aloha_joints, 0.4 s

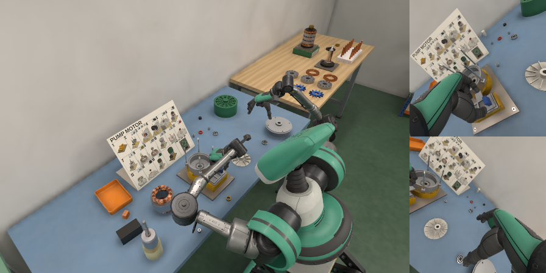R joints 86 75 -20 116 -92 103 -156, 468 -331 263, 0 -1 -100, 98 17 0, 95, tips 15 -9 124, 24 101 126, 6 102 126, -10 40 66, -21 39 60. L joints 117 24 -82 117 65 -97 90, 485 -32 124, 0 -2 -100, -100 0 0, 24, tips 15 -19 124, 15 -74 125, 6 -43 73, -10 -41 65, -21 -39 59. Torso joints 110. Base. Camera -24 635 1056, 50 -55 -66, -76 -65 -3
[2.041, 0.422, -1.424, 2.039, 1.137, -1.688, 1.563, 0.25, 0.015, -0.019, 0.124, 0.015, -0.074, 0.125, 0.006, -0.043, 0.073, -0.010, -0.041, 0.065, -0.021, -0.039, 0.059, 1.495, 1.317, -0.354, 2.022, -1.604, 1.789, -2.724, 0.99, 0.015, -0.009, 0.124, 0.024, 0.101, 0.126, 0.006, 0.102, 0.126, -0.010, 0.040, 0.066, -0.021, 0.039, 0.060, 0.110, 0.000, 0.000, 0.000]

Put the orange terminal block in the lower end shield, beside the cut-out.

[2.144, 0.396, -1.332, 1.950, 1.261, -1.752, 1.491, 0.28, 0.015, -0.018, 0.124, 0.015, -0.076, 0.125, 0.007, -0.043, 0.074, -0.010, -0.040, 0.066, -0.021, -0.039, 0.059, 1.492, 1.318, -0.354, 2.022, -1.603, 1.787, -2.724, 0.98, 0.015, -0.008, 0.125, 0.024, 0.102, 0.126, 0.006, 0.102, 0.126, -0.010, 0.040, 0.066, -0.021, 0.039, 0.060, 0.110, 0.000, 0.000, 0.000]
